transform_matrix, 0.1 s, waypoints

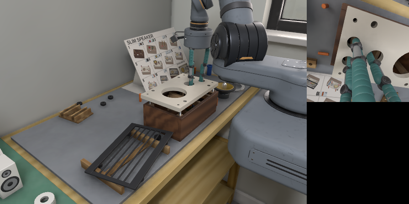R 446 -223 149, 0 1 -100, -86 51 1, 34. Base. Camera 20 584 524, 55 -70 -47, -79 -62 0
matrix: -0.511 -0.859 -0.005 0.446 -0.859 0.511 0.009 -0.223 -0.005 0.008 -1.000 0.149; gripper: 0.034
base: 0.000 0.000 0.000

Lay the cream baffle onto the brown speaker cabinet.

matrix: -0.513 -0.858 -0.003 0.445 -0.858 0.513 0.012 -0.235 -0.009 0.009 -1.000 0.147; gripper: 0.025
